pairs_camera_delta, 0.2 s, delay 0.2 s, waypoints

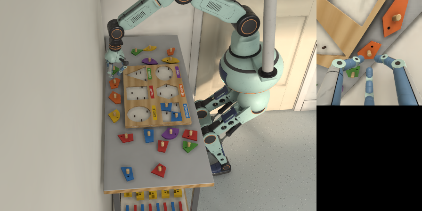R -223 -163 1868, -11 74 67, -97 5 -22, 29, tips 0 -23 146, 20 11 146, -19 12 146. Base. Camera 1952, 1 -74 -67

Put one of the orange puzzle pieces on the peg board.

position x=+1 y=+28 z=+18 rotation rx=+0.0 ry=-0.2 rz=+0.0 grip=-8 thumb thumb_x=+0 thumb_y=+4 thumb_z=+0 index index_x=-3 index_y=-2 index_z=+0 middle middle_x=+3 middle_y=-2 middle_z=+0 | base forward=+0 left=+0 turn_left=+0.0
